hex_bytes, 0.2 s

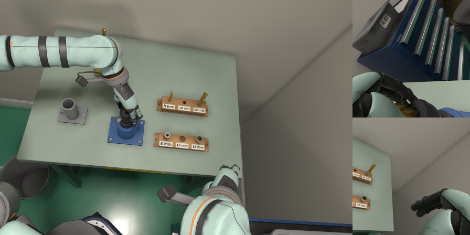R 170 520 81, 0 100 0, 67 0 75, 81, tips 13 -10 103, 18 89 104, 3 90 105. L -18 709 323, 0 100 0, -73 0 68, 38, tips 14 -14 105, 18 -65 105, 3 -64 105. Base. Camera 875, 17 90 40, 98 -18 0

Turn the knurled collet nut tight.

8027FA7FE8008008000008008008008008008008008008007FE8048007F68073387F780181D8018037EA8008007EC800800800800
